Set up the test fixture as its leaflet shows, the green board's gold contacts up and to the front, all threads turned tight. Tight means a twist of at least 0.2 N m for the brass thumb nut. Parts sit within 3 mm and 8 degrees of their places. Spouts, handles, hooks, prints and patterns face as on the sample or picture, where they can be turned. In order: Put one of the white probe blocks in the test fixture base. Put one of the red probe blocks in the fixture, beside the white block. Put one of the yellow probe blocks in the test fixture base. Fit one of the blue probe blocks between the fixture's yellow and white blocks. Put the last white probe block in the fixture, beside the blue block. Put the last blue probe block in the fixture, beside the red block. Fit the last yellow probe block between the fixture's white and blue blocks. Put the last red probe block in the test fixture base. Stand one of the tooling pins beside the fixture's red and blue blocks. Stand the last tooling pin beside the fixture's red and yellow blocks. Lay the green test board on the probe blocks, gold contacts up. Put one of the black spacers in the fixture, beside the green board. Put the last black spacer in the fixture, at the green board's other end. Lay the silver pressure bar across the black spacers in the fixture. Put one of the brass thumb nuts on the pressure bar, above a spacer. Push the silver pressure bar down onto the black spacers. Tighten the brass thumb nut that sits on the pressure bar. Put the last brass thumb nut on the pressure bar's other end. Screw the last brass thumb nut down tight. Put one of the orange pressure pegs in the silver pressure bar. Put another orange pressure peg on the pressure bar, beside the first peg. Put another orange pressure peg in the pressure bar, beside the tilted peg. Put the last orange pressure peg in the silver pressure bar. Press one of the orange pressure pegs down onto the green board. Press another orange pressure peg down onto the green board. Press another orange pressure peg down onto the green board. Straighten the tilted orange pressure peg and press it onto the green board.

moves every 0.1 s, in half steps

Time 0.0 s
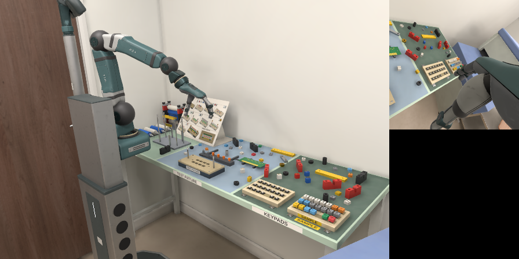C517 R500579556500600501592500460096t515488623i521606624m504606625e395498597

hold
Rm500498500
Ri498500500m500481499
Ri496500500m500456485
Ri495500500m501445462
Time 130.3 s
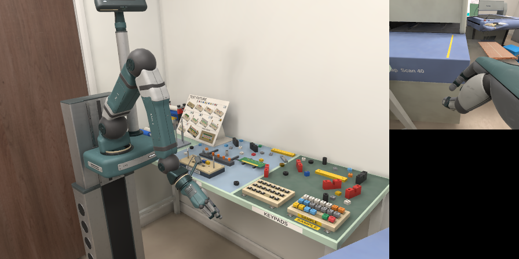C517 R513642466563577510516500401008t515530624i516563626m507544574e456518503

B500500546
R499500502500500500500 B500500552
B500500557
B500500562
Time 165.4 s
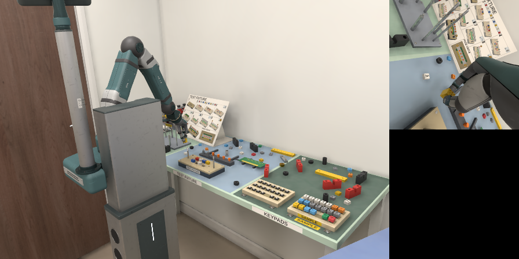C517 R480634636517598493542499591003t515533624i516558625m507545563e434507577

R559502397502534504500
R554508397502534504500
R550516396501532503500
R541530402501530503500
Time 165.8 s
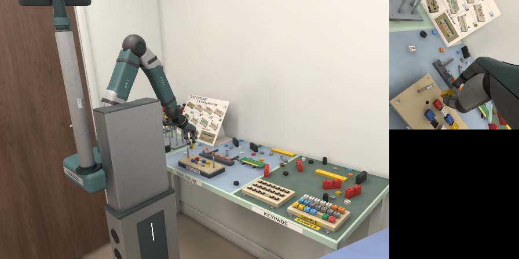C517 R490636615512599491563499578003t515533624i516558625m507545563e437505569

R530540412501528503500
R519542438501518503500
R512534467500510500500
R506522484
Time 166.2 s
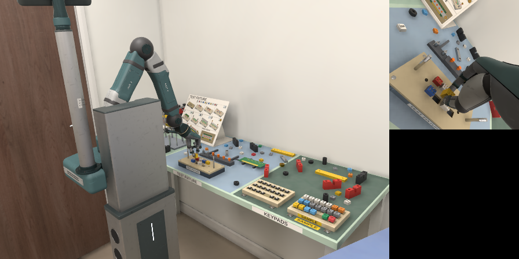C517 R493643605509599491571500570003t515533624i516558625m507545563e445508569

R502508494
hold
hold
R502516501501500498500
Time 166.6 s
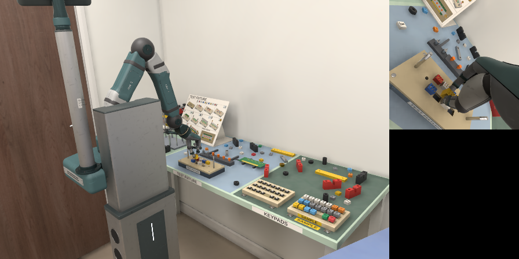C517 R494645604510599491572500570003t515533624i516558625m507545563e446509569

R502530501502500497500
R502534501
R502528501
R500522500
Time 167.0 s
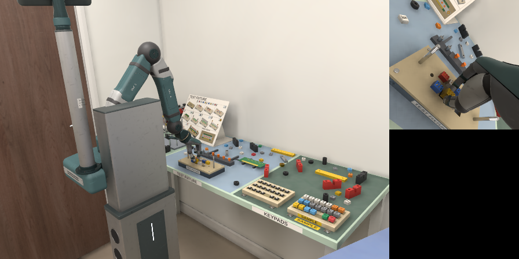C517 R494651604511599492572498570003t515533624i516558625m507545563e451513573

R500518500
hold
hold
hold
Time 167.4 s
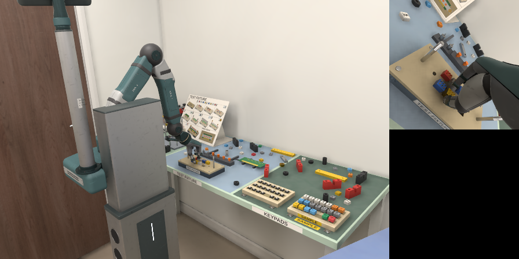C517 R494653604511599492572498570003t515533624i516558625m507545563e453515574

Rt501506498i501494498
Rt500502499i500498499
Rt500499500i500501500
Rt500498500i500502500
hold
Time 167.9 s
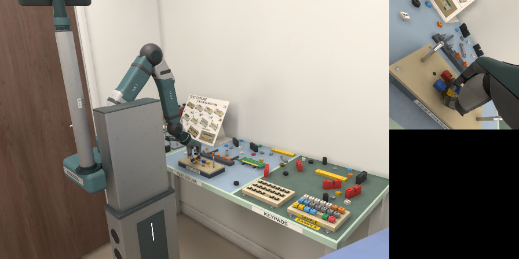C517 R494653604511599492572498570006t515531624i516560625m507545563e453515574

R498500499
R498498499
R498484499t500501500i499502500m500500501
R499466502m500500502
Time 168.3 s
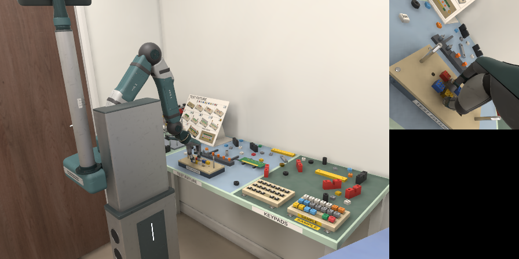C517 R494652604511599492572498570006t515531624i516560625m507545563e452514573

R498446518500496500500t500500501
R496432538500492500500i500502500m500497505
R490438565500486500500t500499500m500499504
R483452587499480502500t500499500m500498505
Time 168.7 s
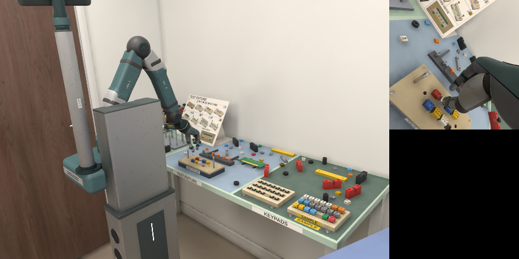C517 R493638614511599493566498575007t515531624i515563625m507543568e442507569

R464468594499476502500m499501506
R443480589502476501500
R424488579502474501500
R412496571502474501500m500500502
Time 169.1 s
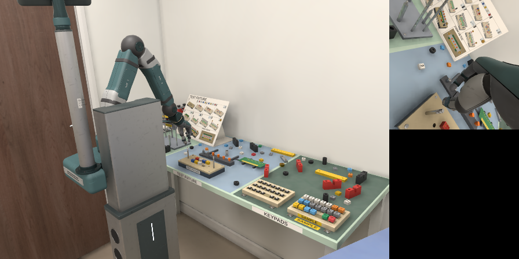C517 R480634631512599494551499586008t515530624i516564625m506544573e435506573

R407500568502474501500
R405502567501472503500
R404502566499472502500
R404502566501474503500
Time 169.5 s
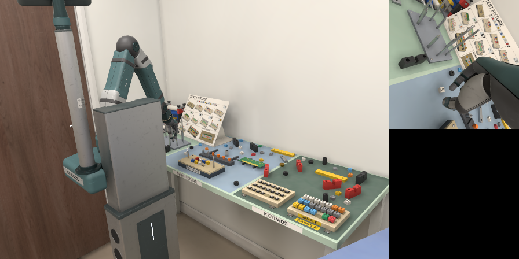C517 R462634645512599497533499594008t515530624i516564625m506543574e428506578

R404502566502474501500
R404500566502474501500
R404500566501474503500
R404502566501476503500
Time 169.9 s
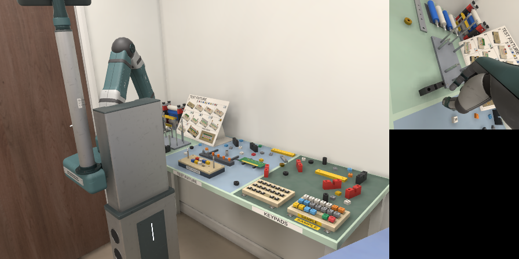C517 R442634658512599499514499599008t515530624i516564625m506543574e422507583

R404502566501476503500
R405502567501478503500
R409502569502480501500
R412500574502480501500
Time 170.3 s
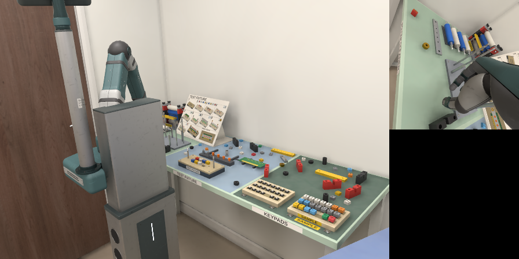C517 R424634672511599501499499600008t515530624i516564625m506543574e416510590

R414500575500482500500
R416502576499482502500
R416500576501484503500
R416500576502486501500
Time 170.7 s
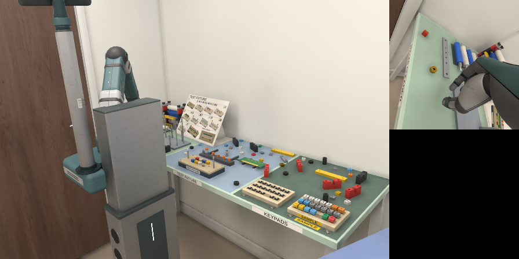C517 R407634689510599501486500599008t515530624i516564625m506543574e410516599

R419500576502486501500
R419500576502486501500
R419500576501488503500
R419502576499490502500
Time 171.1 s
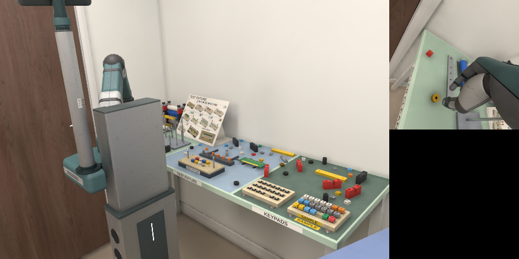C517 R392634703510599502478500597008t515530624i516564625m506543574e403525607

R420506577502490501500
R421512575502490501500
R424522572502490501500
R425532570502490501500
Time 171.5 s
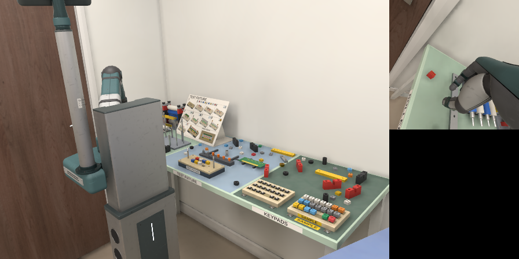C517 R375637719509600502470501595008t515530624i516564625m506543574e396539617

R430540566502492501500
R440542558502494501500
R455534542502496501500
R471524529
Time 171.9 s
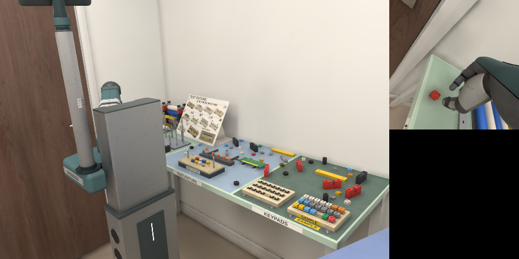C517 R362645732509600503466501594008t515530624i516564625m506543574e390559624

R486510514502498501500
R495504504
hold
R500500500500500500500
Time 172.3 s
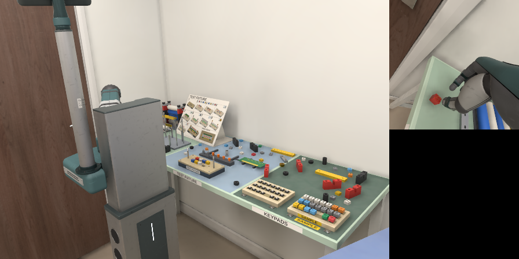C517 R361646733508600503465500594008t515530624i516564625m506543574e389563625

hold
hold
R502516501t500495500i499505500
R503534502
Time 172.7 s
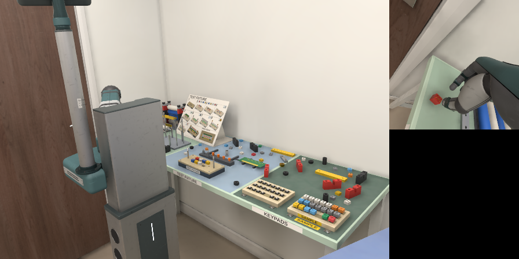C517 R361649733509600503465500594011t515528624i515566625m506543574e389564625

R503548502i500504500
R501548503
R500542500
R500530500
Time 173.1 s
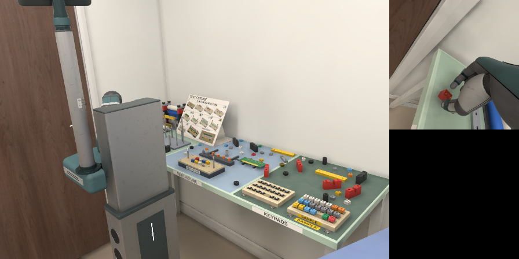C517 R361657733509600503465500594015t515526624i515568625m506543574e389571626

R500516500
hold
R500500500
hold
Rt501505500i500496500
hold
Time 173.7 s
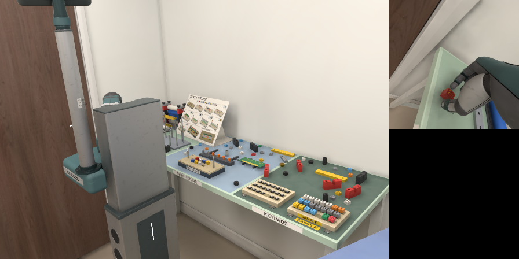C517 R361659733509600503465500594014t515526624i516568625m506543574e389573626

R500498500t501505500
Rt500504500i500496500
Rt500504500i500496500
Rt500504500i500496500
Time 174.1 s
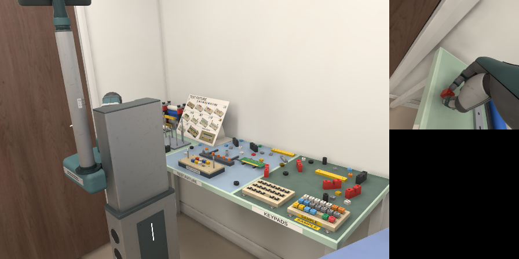C517 R361659733509600503465500594005t515532624i516563625m506543574e389573626

Rt500504500i500496500
Rt500504500i500496500
Rt500502499i500498499
Rt500506498i501494498m500500498
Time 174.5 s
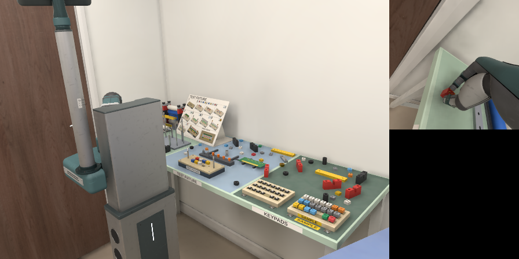C517 R361659733509600503465500594002t515534625i515560626m506543574e389573626

R500502500t501510497i502491497m500500497
R498502499503490492500t501510497m500500497
R499502497507478486500t501510497i501491497m500500497
R498502496509472482500m500500497
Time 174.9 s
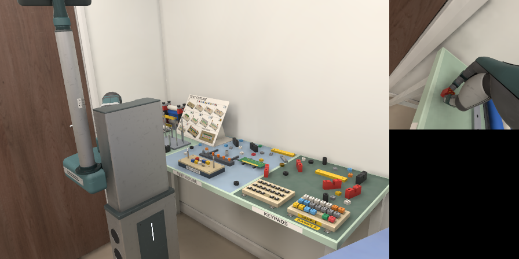C517 R361659733513599506458500591001t515535624i516560625m506544571e389572626

R498502496511472481500m500500497
R499504497511474481500m500500497
R499504497512474482500
R499504497513474480500m500500497
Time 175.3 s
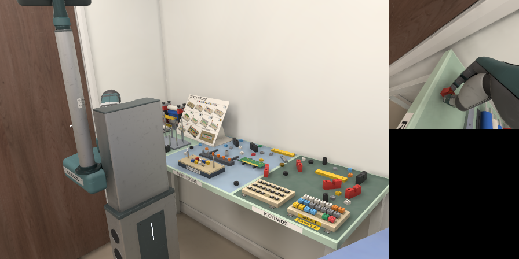C517 R361659733524595519441500580001t516535624i516559625m506544568e388569626

R499502497514476483500
R499488497509486489500m500500497
R502470497
R516444487
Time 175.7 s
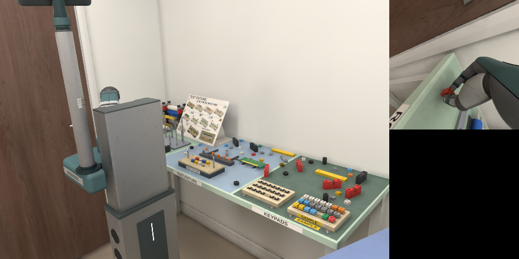C517 R361658733530591528432500573001t516535624i516559625m506544565e388564625

R532430471497504501500m500501498
R548430453496508502500
R561440440498510503500
R570446434498512503500
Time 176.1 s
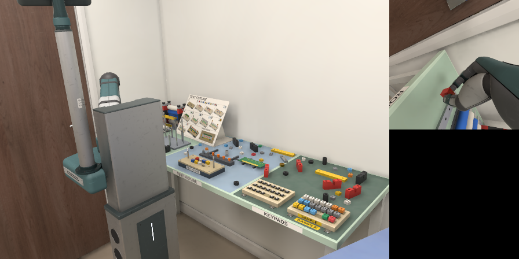C517 R370643724530592526435499576002t516535624i516559625m506545563e392544619

R573448431496512502500
R573448431496514502500
R571448432498514503500
R573448433496514502500
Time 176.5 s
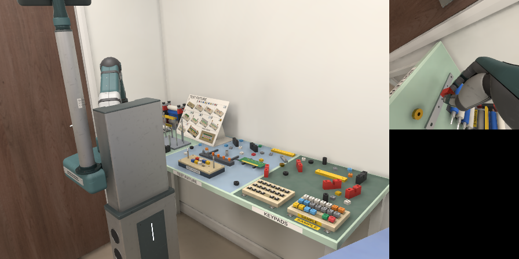C517 R383633711530593523442499581002t516535624i516559625m506545562e399526608

R576448433496514502500
R579452435496516502500
R585458441498518503500
R594468452498520503500
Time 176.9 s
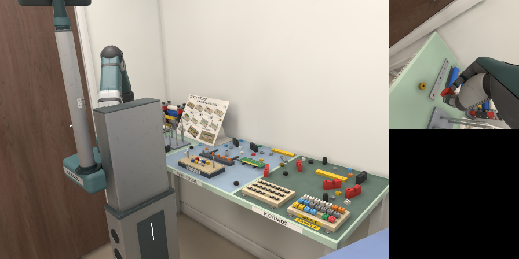C517 R401622695531593518452499588002t516535624i516559625m506545562e406514595

R602478462496522502500
R610488472496524502500
R613496482499524502500
R615500485499524502500
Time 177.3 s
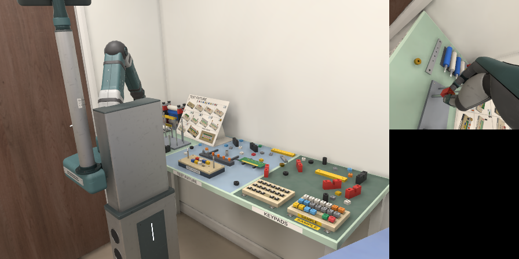C517 R423619689531594511468499595002t516535624i516559625m506545562e413510590

R616500484499524502500
R616500484499524502500
R615500483499524502500
R615500483499524502500
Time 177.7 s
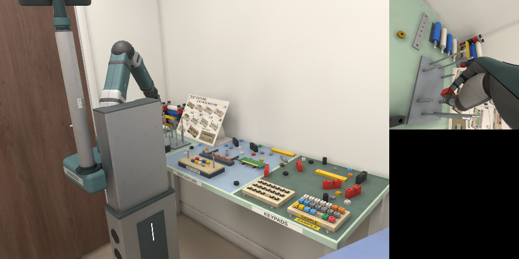C517 R446619685531595505486500599002t516535624i516559625m506545562e421511590

R614498480500524500500
R609500467500524500500
R601500452501524503500
R598498436502526501500
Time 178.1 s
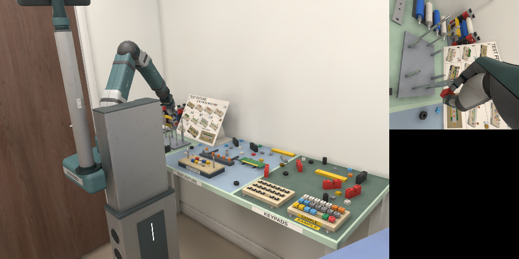C517 R467618679530595500503499600002t515534624i516558625m506545562e428511588

R586504421501524503500
R570498409501524503500
R559496412499522502500i502491497
R540500443499514502500
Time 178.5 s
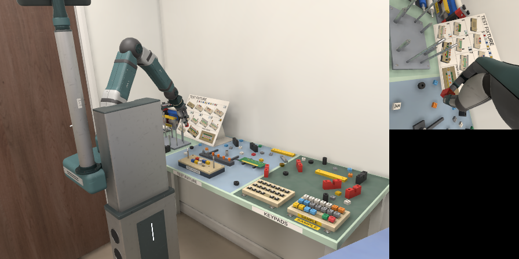C517 R483618661528596495520499598002t515534624i516559625m506545562e432508580

R519502479
hold
hold
hold
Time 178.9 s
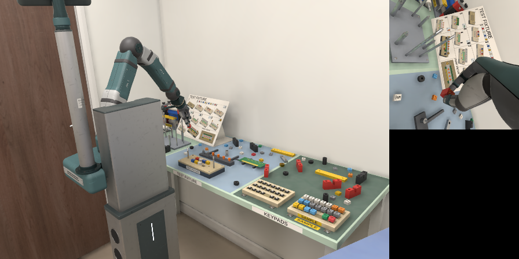C517 R485619658527596494523500597002t515534624i517559625m506545562e432507579

hold
R523504462500510500500
R543508421501520503500
R546516398501526503500
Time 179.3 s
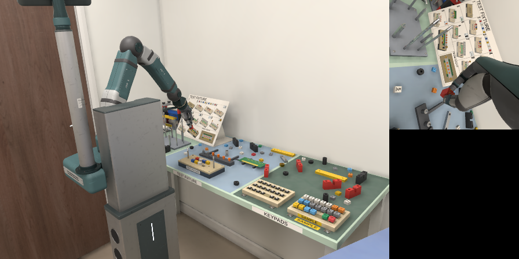C517 R488619653527596493527500596002t515534624i517559625m506545562e433506576

R537526397501524503500
R529536399501524503500
R527540398501524503500
R525540397501524503500
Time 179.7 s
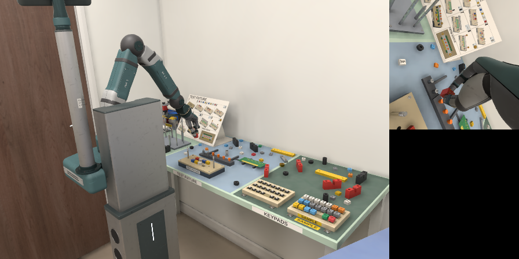C517 R496626630522597489546499589002t515534624i517559625m506545562e436505570

R524542396501526503500
R522542395501528503500
R523542397501528503500
R522542402501526503500
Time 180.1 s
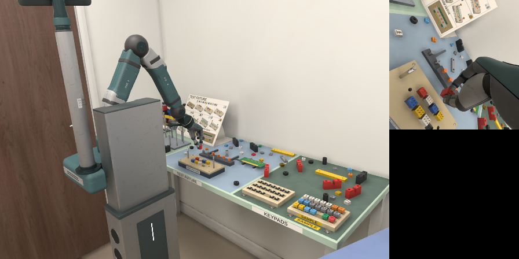C517 R500635608517598487563500578002t515534624i517559625m506545562e441506566

R520542412499524502500
R513536437499516502500
R507530464500510500500
R504518483
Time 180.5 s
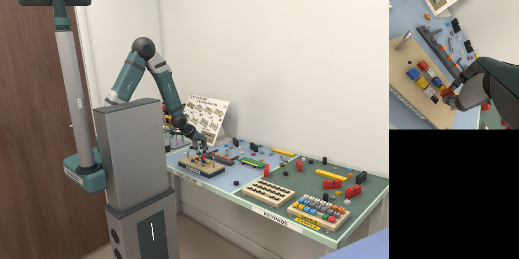C517 R502643595514598485572500569002t515534624i517559625m506545562e448509565

hold
hold
hold
R503506499502504501500
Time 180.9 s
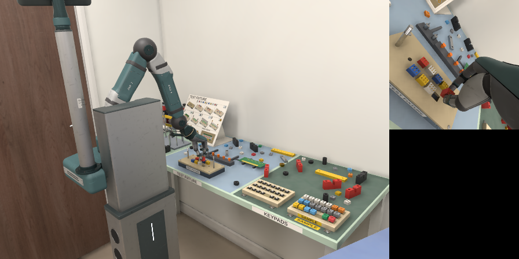C517 R502644594514598485573500569002t515534624i517559625m506545562e449509565

R503514499504506501500
R503526499506508502500
R501532498506508502500
R500528500
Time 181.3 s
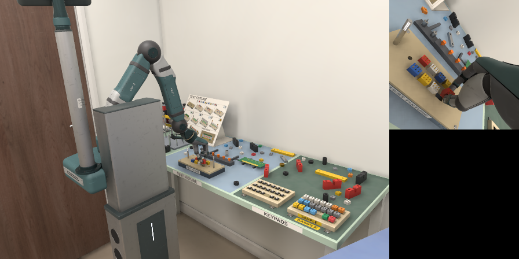C517 R503649594512598488576498565002t515534624i517559625m506545562e454513567

R500522500
R500516500
R500514500
R500508500
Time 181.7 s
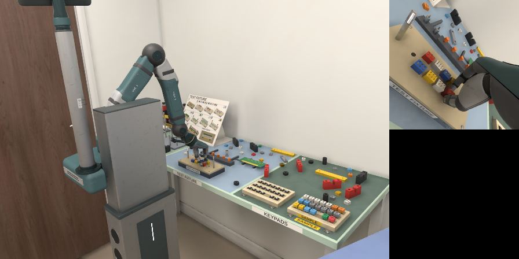C517 R503653594512599488577498564002t515534624i517559625m506545562e457516569

hold
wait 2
Rt500505499i500495499
Rt500499500i500499500
Rt500498500i500502500
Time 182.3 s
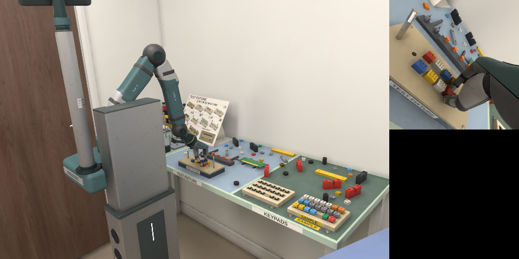C517 R503653594512599488577498564003t515534625i516559625m506545562e457516569

Rt500497500i500503500
hold
Ri500501500
Ri500499500
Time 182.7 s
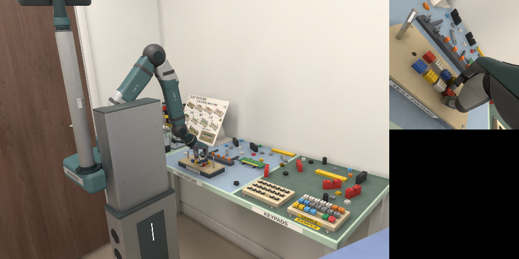C517 R503653594512599488577498564006t515532624i516562625m506545562e457516569

hold
R498490499
R498476499
R501460513502500501500t500498500i499501500m500500502
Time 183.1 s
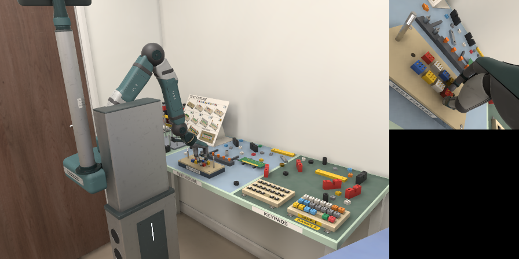C517 R503651594512599488577498564006t515531624i516561625m506545562e455514568

R506448535503498502500t500499500m500499507
R511456563505496503500i499502500m500499505
R515478589506494506500m500499507
R515496604506492509500m500500505
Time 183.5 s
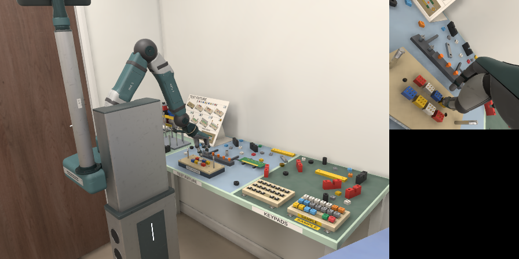C517 R505643606510599492575498566008t515530624i515563625m507543569e449511569

R511504610507492507500m500500505
R505504611507494507500
R498504611507494507500
R493506608506494506500m500500501
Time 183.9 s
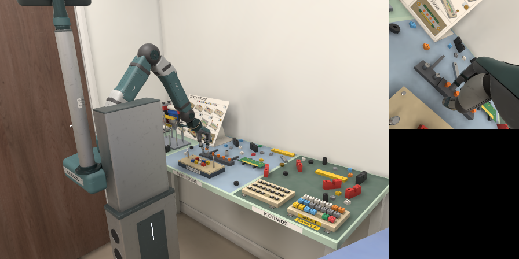C517 R506644629504600496571500570008t515530624i515563625m507543573e451516579

R492506603506494506500
R491504585506496506500
R492502562
R495500537503498502500
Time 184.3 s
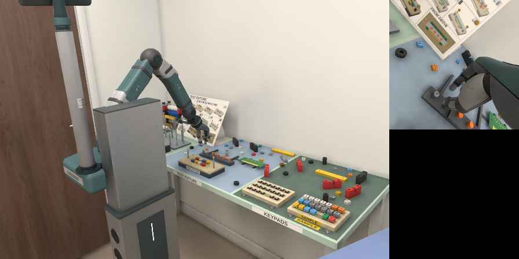C517 R505645647500600499569501572008t515530624i515563625m507543574e451521587

R496500517
hold
hold
hold
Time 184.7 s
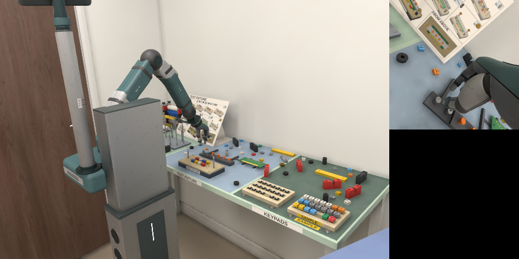C517 R504645649500600500569500573008t515530624i515563625m507543574e451521588

R498514499t500496500i500504500
R499530497
R501544498
R500548500
